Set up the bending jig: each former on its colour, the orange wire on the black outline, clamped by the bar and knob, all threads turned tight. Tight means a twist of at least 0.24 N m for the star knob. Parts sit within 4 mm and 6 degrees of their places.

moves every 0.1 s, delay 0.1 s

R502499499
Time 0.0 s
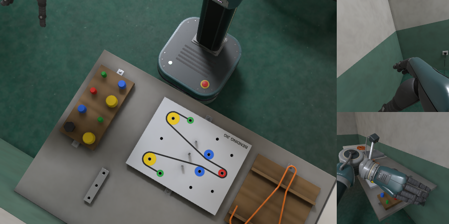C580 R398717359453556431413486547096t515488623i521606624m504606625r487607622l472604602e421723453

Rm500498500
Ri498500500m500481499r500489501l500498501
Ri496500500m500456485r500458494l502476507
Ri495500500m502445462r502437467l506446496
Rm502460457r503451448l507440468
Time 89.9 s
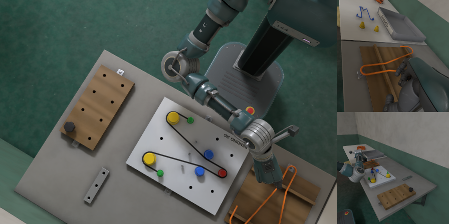C580 R584779250518598501539493408028t516516607i516577607m506544574r490540566l479540560e508752329

R517502494498482505500
R517502494498481505500
R518502495498481505500
R517503495498482505500
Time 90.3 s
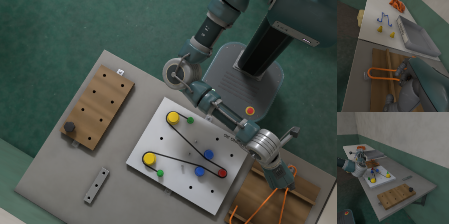C580 R591780248511599502562495422028t516516607i516577607m506544574r490540566l479540560e510746321

R517502495498482505500
R518502495498482505500
R518502495498481505500
R516502496499483505500
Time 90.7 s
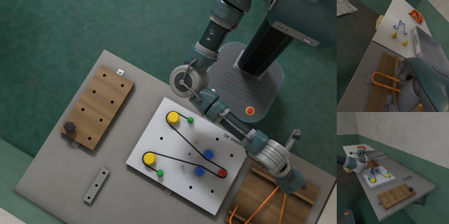C580 R597781246503600501580498440028t516516607i516577607m506544574r490540566l479540560e516742314

R510501497499489503500
hold
hold
hold
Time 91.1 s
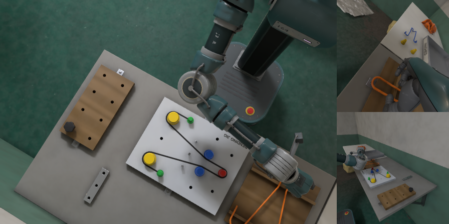C580 R600782245500600501587501452028t516516607i516577607m506544574r490540566l479540560e519741312

hold
hold
R500500501
hold
hold
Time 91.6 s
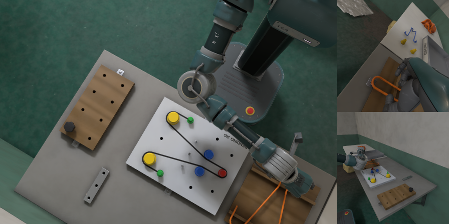C580 R600782245500600501587501451028t516516607i516577607m506544574r490540566l479540560e519741312

hold
R501508501
R501515501499499501500
R501520501
R500517500
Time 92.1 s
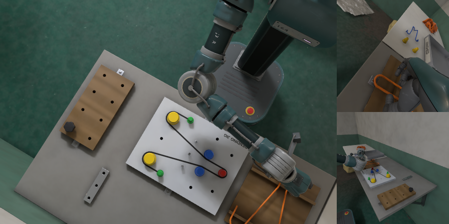C580 R600787245499600500588501452028t516516607i516577607m506544574r490540566l479540560e520743313

R500514500
R501510500
hold
hold
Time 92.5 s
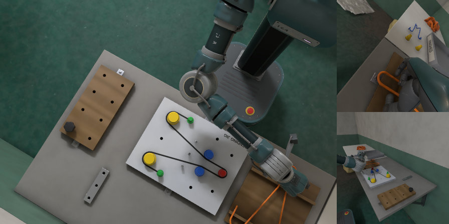C580 R600791245499600500588501452028t516516607i516577607m506544574r490540566l479540560e521745314

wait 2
R500500501
Rt501505500i501495501
hold
Ri500495500
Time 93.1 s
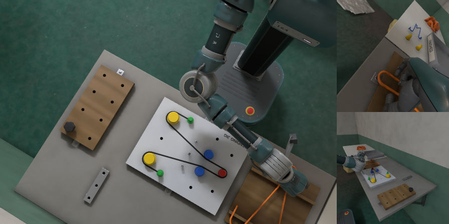C580 R600791245499600500588501452023t517520607i517573608m506544574r490540566l479540560e521745314

Rt500503500i500495500
Ri501495500
Ri500497500
Rt500501499i501497498m500500499r500500499l500500499
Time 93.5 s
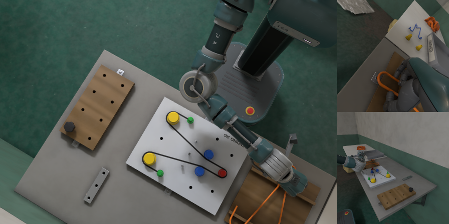C580 R600791245499600500588501452019t517522607i517569608m506544574r490540566l479540560e521745314

Rt500506497i501493496m500500497r500500497l500500497
Rt501510496i502490495l501500497
Rm500500497r500500497
Rt501511497i502488496m500500497r500500497l501501498
Rm500500497r500500497l500500498
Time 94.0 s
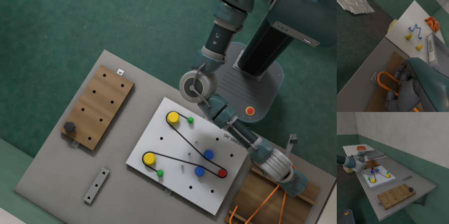C580 R600791245499600500588501452016t517524605i517568606m506544571r490540563l479540557e521745314

Rm500500497r500500497l500500498
Rm500500497r500500497l500500498
hold
Rm500500497r500501497l500501498
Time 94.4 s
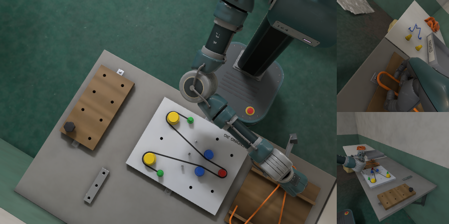C580 R600791245499600500588501452016t517525606i517568607m506544567r490540559l479540554e521744314

hold
hold
R500495500503500498500m500501498r500501499l500501499
R500489499506500496500
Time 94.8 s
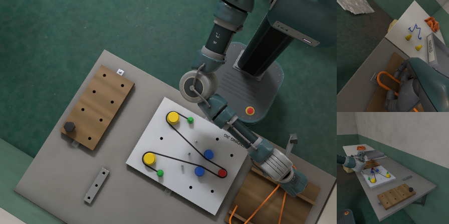C580 R600791245499600500588501452016t517525606i517568607m507544564r490541557l478541552e521744314

R500479498510500494500
R500472498514500493500r499501499l500500499
R499467497516501491500e504482487
R499466496517502490500e501475486
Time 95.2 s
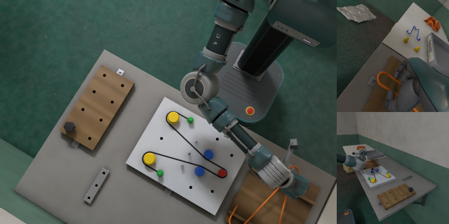C580 R600782245508598516588501452016t517525607i517568608m506545563r490542556l478542551e522740310

R497466495517503489500e500471485
R497466494517503489500e501470485
R496467493517504489500e501471488
R495468493516506489500e502478490
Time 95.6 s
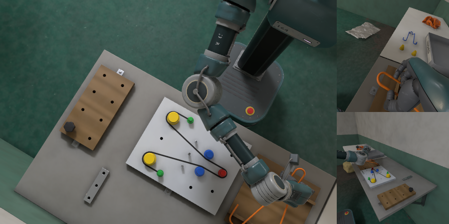C580 R599768243522590538586500450016t517525606i517568608m506545563r490542556l478542551e522728304

R494470493515508489500e503489494
R494472494515508489500
R493472494515509489500
R492473493514510489500
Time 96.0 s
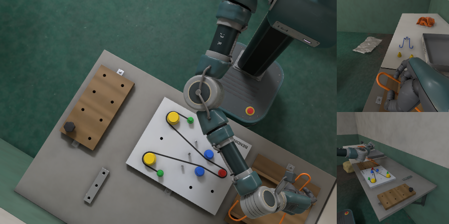C580 R597756241539575554581500442016t516525606i517568608m506545563r490542556l478542551e523725302

R491476493513511489500
R490478493512512488500
R490479495511513488500
R489478497511513488500
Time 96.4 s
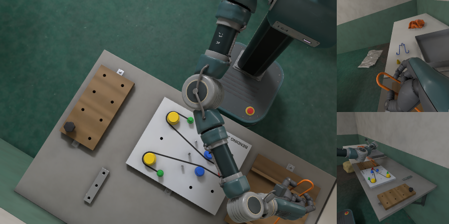C580 R594745238558557558571499430016t516525607i517568608m506545563r490542556l478542551e520726304

R487473500509514489500
R484468503507516490500e469505519
R481466507506517491500e463503524
R478467511505517491500
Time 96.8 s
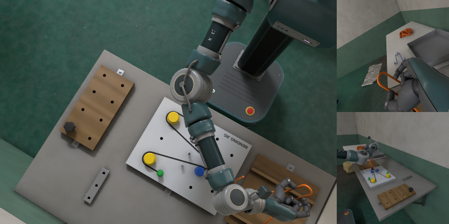C580 R589733238576541550555499416017t517524607i517568608m506545563r490542556l478542551e508729312

R469472515503517493500
R459479519502518495500
R450487523501518497500
R447493526501517498500e459499554
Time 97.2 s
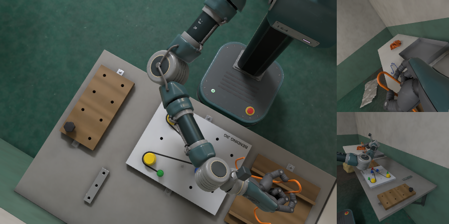C580 R576723243590531531533500405017t517524607i517568608m506545563r490542556l478542551e491731329

R445497526500517499500e463496557
R446498526500517499500
R446498526500517500500
R446497526500517499500
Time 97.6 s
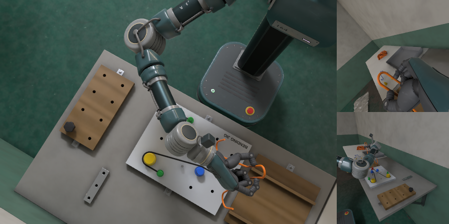C580 R553722252595529508509499400017t517524607i517568608m506545563r490542556l478542551e478729353

R446498526500517499500
R446499526500517500500e487488556
R448500525500517500500e490484554
R451500524500516500500
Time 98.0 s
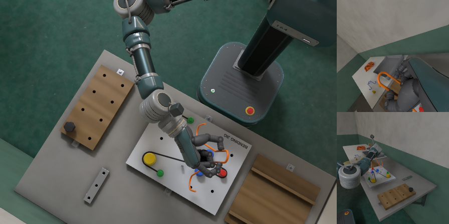C580 R531721261595528484484499401017t517524607i517568608m506545563r490542556l478542551e472724376

R456501522500514500500
R460501520501512501500
R465501517501511501500
R470500515500510500500
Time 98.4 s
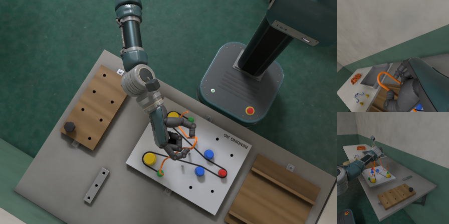C580 R512722269590528466465500406017t517524607i517568608m506545563r490542556l478542551e471719392

R476500512500508500500
R480500510500507500500
R485500508500505501500
R490500506500504501500
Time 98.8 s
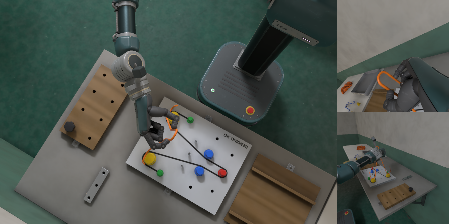C580 R502723273586527456455500411017t517524607i517568608m506545563r490542556l478542551e472716399

R496499503
hold
hold
hold
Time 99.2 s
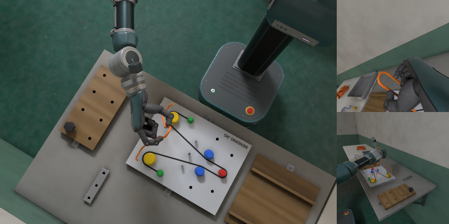C580 R500723274584528454452500412017t517524607i517568608m506545563r490542556l478542551e473715401

hold
R502499500
R503498500
hold
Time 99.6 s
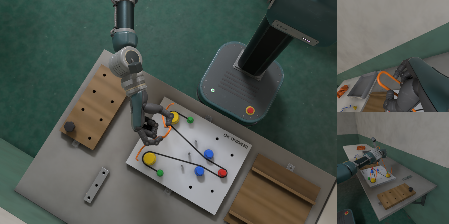C580 R500723274585528454452500412017t517524607i517568608m506545563r490542556l478542551e473715400

hold
hold
R501505500501499501500
R502511499501498502500
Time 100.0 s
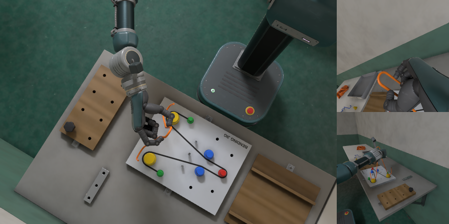C580 R500722274585528454452500412017t517524607i517568608m506545563r490542556l478542551e473715400

R505518497502498504500
R511521495503498506500
R519521490506499509500
R526520487508500513500
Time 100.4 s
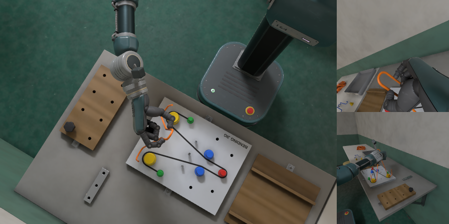C580 R502730273584534458455500411017t517524607i517568608m506545563r490542556l478542551e472717397

R530519484508500515500e494493477
R532520484508499515500e495497473
R531520484509500515500e496501471
R530521484509500516500
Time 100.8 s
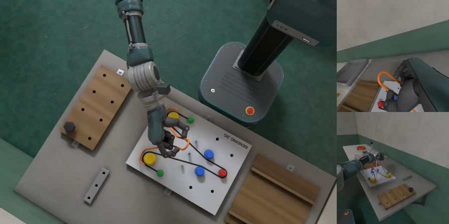C580 R515741266573557464455502411017t517524607i517568608m506545563r490542556l478542551e470716386

R529522484509500516500
R529524484509500516500
R528526485509501516500
R526526486509501516500
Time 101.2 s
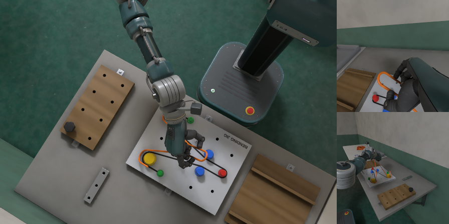C580 R523750260560574470454502411017t517524607i517568608m506545563r490542556l478542551e471721371

R525528487509500516500
R523530488509500516500
R521533490509500517500e513508460
R519532491509500516500
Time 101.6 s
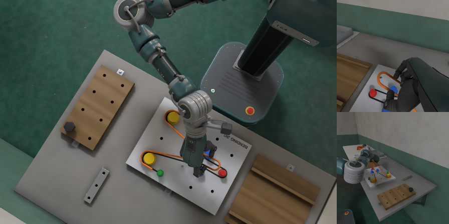C580 R532762255542588479452502412017t517524607i517568608m506545563r490542556l478542551e476726354

R516530492509500515500
R513528494508500514500
R510525496507500512500
R509521497506500510500
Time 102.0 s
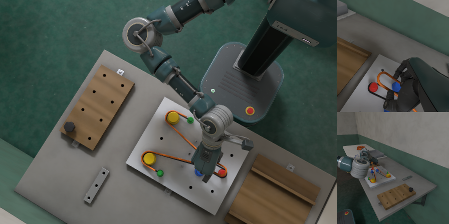C580 R536775252522597490452502412017t517524607i517568608m506545563r490542556l478542551e482729342

R507516498504500508500
R505511498503500506500
R503505499
hold
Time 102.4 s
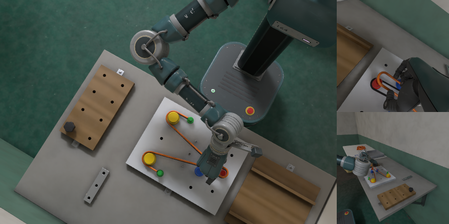C580 R538781251513599495452502413017t517524607i517568608m506545563r490542556l478542551e486731337

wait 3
R501500501
hold
R500500501
hold
R501500500
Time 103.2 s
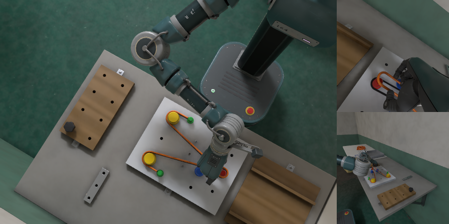C580 R538782251513599495451502413017t518524607i517568608m506545563r490542556l478542551e485731337

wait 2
R502501500502500504500
R503503500504500507500e506496488
R504505499505500509500
R504506499505500509500
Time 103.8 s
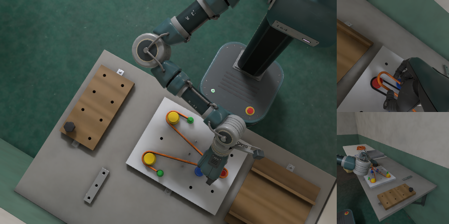C580 R538783251507600499451502413017t518524607i517568608m506545563r490542556l478542551e488730333

R503506500505500509500
R502505500505500509500
R502505500505500509500
R502505500504500509500
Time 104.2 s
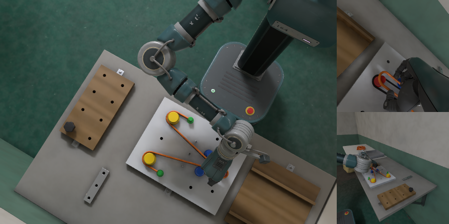C580 R538785251495600505451502413017t518524607i517568608m506545563r490542556l478542551e492730328

R503505500504500508500
R502506500503500506500
R502506500e504499495
R501506500
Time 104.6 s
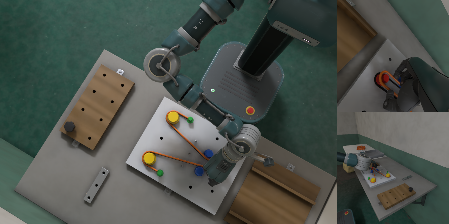C580 R538788251486598510451502413017t518524607i517568608m506545563r490542556l478542551e495730324

R502505500
R502505500
R502505500
R501503501
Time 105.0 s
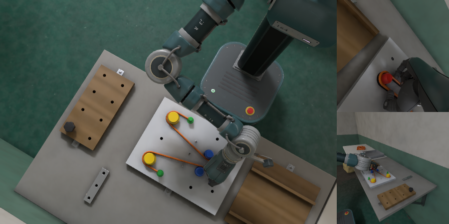C580 R538790251486598510451502413017t518524607i517568608m506545563r490542556l478542551e495731324

R501501501
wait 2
Rt500506498i501493498
Rt500501500i500499500
Rt500499500i500501500
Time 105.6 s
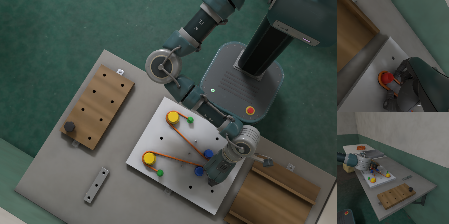C580 R538790251486598510451501413017t518524607i517568608m506545563r490542556l478542551e495731324

Rt500498500i500502500
Rt500498500i500502500
Rt499497500i499503501
Rt498493500i499510501m500499504r500498502l500499501
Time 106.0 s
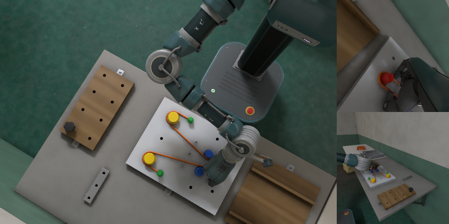C580 R538791251485598510451501413020t517521607i517569607m506545563r490542556l478542551e495731324

Rt498495500i498511501m500499506r500498506l501498506
Ri498511500m500500507r500499505l500499504
Ri499507500m500500506l501499503
Rm500500505r500500502l501499503
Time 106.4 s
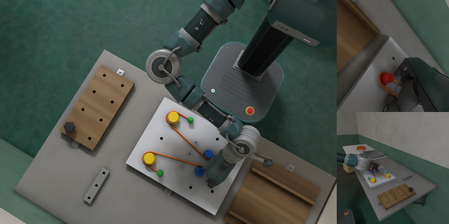C580 R538791251485598510451501413030t516516607i516580607m506544570r490540561l478540555e495731324

R501501500
R501497500i500501501m500500502r500500502
R501490500r500500502l500500502
R501481500i500499501r500500502
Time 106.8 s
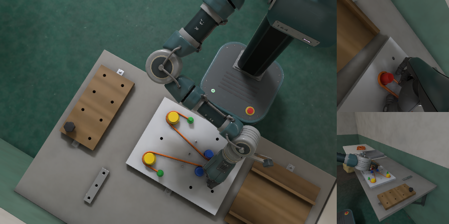C580 R538789251485598510451501413031t516516607i516582607m506544574r490540564l479539558e495731324

R501473500i500497500r500500502
R502471500i500496500e495485497
R501474500e496486497
R501482500r500500501e497490498
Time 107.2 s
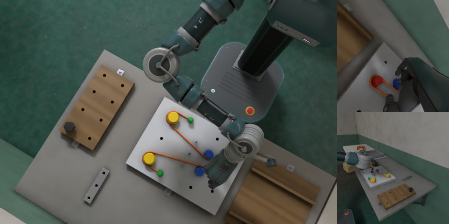C580 R538779251485598510451501413029t516516607i516578608m506544574r490540565l478539559e494725323

R501491501
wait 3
Rt501500500i500501501
Rt502497507i499506509
Rt502488515i498516516
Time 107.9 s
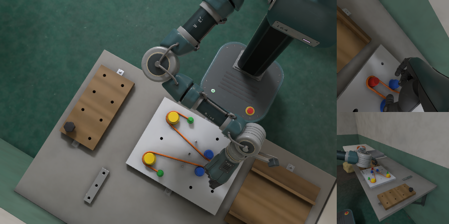C580 R538777251485598510451502413030t516516608i516578609m506544574r490540566l478539559e493724323

Rt499478515i499520514
Rt497478508i501519506
Rt498484501
Ri501505499
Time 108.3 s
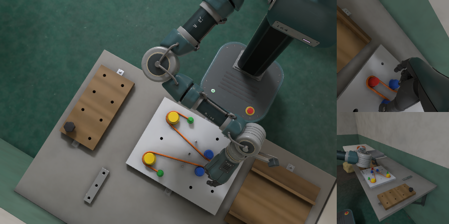C580 R538777251485598510451502413065t515493624i515603624m506544574r490540566l478539559e493724323

hold
hold
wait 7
R499499500500501499500i500497501
R491499499498504498500t500506502i500488502
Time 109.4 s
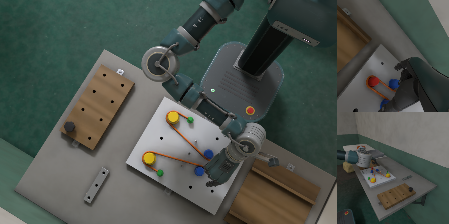C580 R538777251486598510451502413071t515488623i515605624m506544574r490540566l478539559e493724323

R481500499496509498500t500511501i500483501
R470500499494514497500t500511501i500486500
R464500499493517496500t500511500i500489500
R460500498493518495500t500511499i500488500
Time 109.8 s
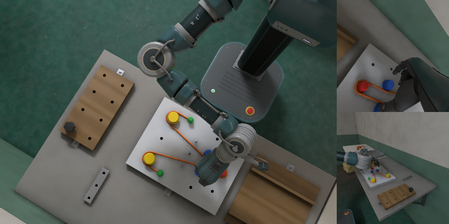C580 R528777250492600505437499423049t515501625i515586625m506544574r490540566l478539559e489726329

R460500498493518495500t500511500i500487500e488501518
R460500498493518495500t500512500i500495500e489500517
R461501499492518495500t500512500i500496500e490501516
R461501499492519495500t500504500i500495500r500500499
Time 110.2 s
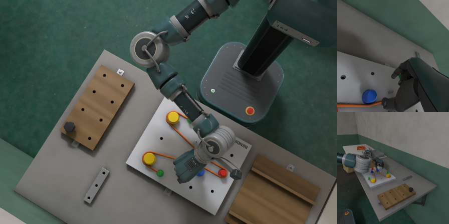C580 R511777249500600496419497441029t515515624i515576625m506544574r490540566l478539559e484726336

R461500499492519495500t500498500i500498500r501500500
R461499498493518496500t500502500
R461500498493518496500t500507499i500495499
R461500498492518497500t500515498i501486497m500500497r499500497l501501498
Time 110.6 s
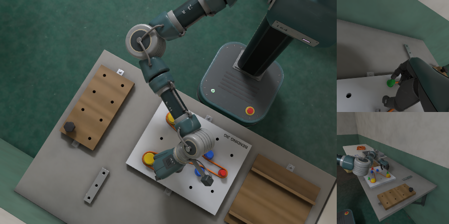C580 R495777247505599485407499464024t515518624i515572625m507544574r491540566l478539559e482728341

R461501499491518498500t499500500i500501500m500500501r499500500l501500500
R462501499491518500500t499497501i499507501m500500501l500500501e498501505
R462502499491519501500t500495501e499501503
R462501498491519502500e501502500
